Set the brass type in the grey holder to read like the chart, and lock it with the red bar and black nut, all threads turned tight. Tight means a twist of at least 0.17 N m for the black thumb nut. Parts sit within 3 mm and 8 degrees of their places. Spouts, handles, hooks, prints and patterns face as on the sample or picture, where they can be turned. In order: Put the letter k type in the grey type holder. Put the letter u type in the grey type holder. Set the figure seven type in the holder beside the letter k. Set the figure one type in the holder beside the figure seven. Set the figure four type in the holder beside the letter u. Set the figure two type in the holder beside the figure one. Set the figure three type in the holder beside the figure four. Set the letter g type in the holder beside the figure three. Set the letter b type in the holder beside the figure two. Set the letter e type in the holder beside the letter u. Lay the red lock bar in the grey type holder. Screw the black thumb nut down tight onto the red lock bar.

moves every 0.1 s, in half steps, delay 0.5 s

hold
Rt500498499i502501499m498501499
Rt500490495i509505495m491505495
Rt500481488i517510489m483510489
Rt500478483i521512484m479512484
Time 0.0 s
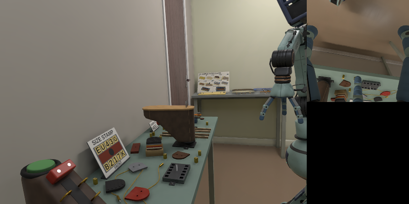C509 R637565478500600499438499421142t500418647i571541647m429541647e693477539

Rt500483485i517510486m483510486
Rt500491491
Rt500497497
hold
Rt500502502i499499501m501499501
R491504502500502500500t500513511i488493509m512493509
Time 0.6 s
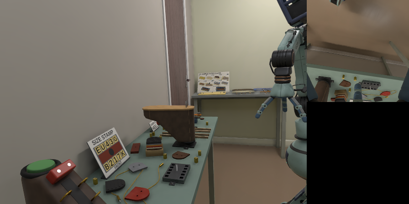C509 R637565478500600499438499421142t500397632i589551635m411551635e693477539

R475510505498508501500
R454518510493526501500t500513510i490494507m510494507
R435524516486552502500t500512508i493496505m507496505
R425530519483572501500t500511507i488493509m512493509
R420532520479584500500t500509506i489494508m511494508
R420532520476588496500t500508503i489494506m511494506
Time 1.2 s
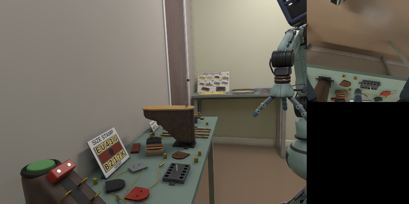C509 R636565478500600499438499422142t500396631i592553631m408553631e693477539

R420532520475590492500t500508502i488493503m512493503
R420532520474588488500t500506500i490494501m510494501
R420532520473586486500t500504500i490494500m510494500
R422532519476578487500t500504500i490495500m509495500
R426530518480562488500t500509500i490494500m510494500
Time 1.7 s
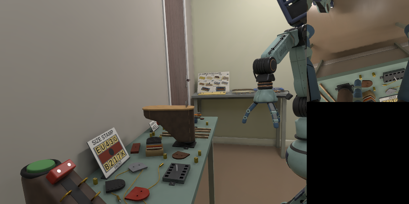C509 R619572482497599487408492462142t500415645i576544644m424544644e687478536

R439524515485540492500t500509500i490494500m510494500
R456516510492518496500t500509500i490494500m510494500
R478508505497506500500t500508500i490494500m510494500
R493504501t500508500i490494500m510494500
R500500500501500502500t500508500i490494500m510494500
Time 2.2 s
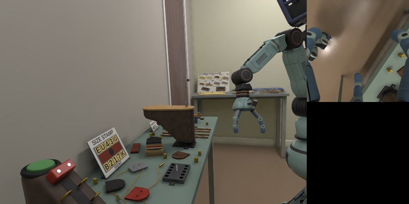C509 R597580486491594468409505541124t500425647i559534647m441534647e674481534

R500500500t500509500i490494500m510494500
Rt500510500i490494500m511494500
Rt500509500i489494500m511494500
Rt500511500i489494500m511494500 B504500502
Rt500512500i490494500m510494500 B512502508
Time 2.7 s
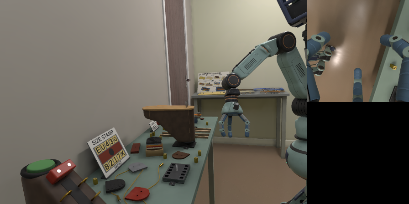C509 R586584488489592463419513557091t500440647i543525647m456525647e666484533

Rt500513500i495497500m505497500 B523504516
Rt500514499i496498499m504498499 B534505523
Rt500505499i497498499m503498499 B544507530
Rt500510496i486492494m514492494 B551508535
Rt500505500i499500500m501500500 B558510539
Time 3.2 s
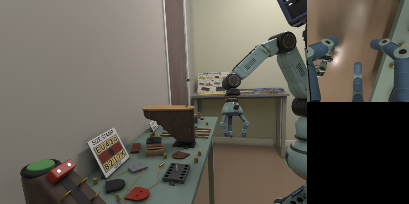C509 R586584488488593464419512557057t500455647i528516647m472516647e666484534

Rt500509497i492495496m508495496 B562511542
Rt500497502i506504503m494504503 B564511544
Rt500499501 B564511545
B564511544
B561511542
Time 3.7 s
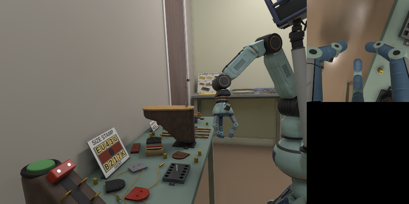C509 R574584487492593463414512549031t500471646i518510645m482510645e649484540

B555509537
Ri501500500m499500500 B549508534
B540506528
B531505522
B520503514
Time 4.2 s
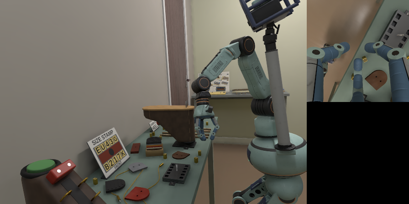C509 R552584482498593462407512534031t500475646i520512647m480512647e617484546

B510502507
hold
hold
hold
hold
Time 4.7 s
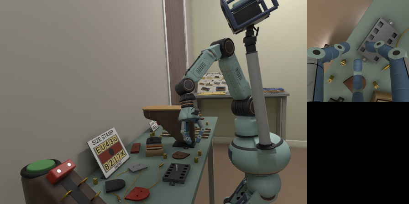C509 R536584477503593462403512523033t500475646i521512647m479512647e594484548

hold
hold
hold
R506498513
R513496527504496501500
